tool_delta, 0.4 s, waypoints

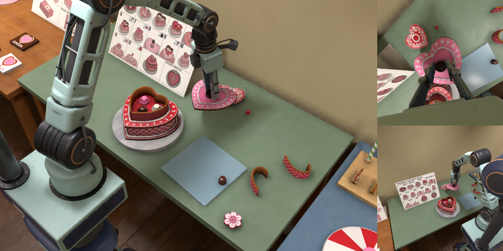R 71 911 981, 13 99 6, 42 0 -91, 33. Base. Camera 1074, 0 74 67, 100 1 0

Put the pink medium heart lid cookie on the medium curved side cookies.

R369446457500499499498 B500500500
